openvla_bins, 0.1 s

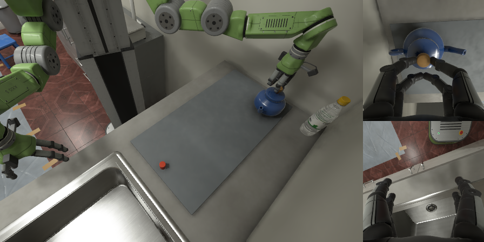R -459 133 564, -5 55 83, 91 -31 27, 126, tips 18 -74 147, 18 74 147, -18 74 147, -18 -74 147. L 400 -150 736, -5 56 83, -78 50 -38, 22, tips 18 19 146, 18 -20 146, -18 -6 142, -18 6 142. Base. Camera 652, 5 -56 -83

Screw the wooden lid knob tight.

128 128 128 128 128 128 255 128 128 128 128 128 128 128 128 128 128 128 128 128 128 127 128 125 123 48 128 128 128 128 128 128 128 128 128 128 128 128 128 128 128
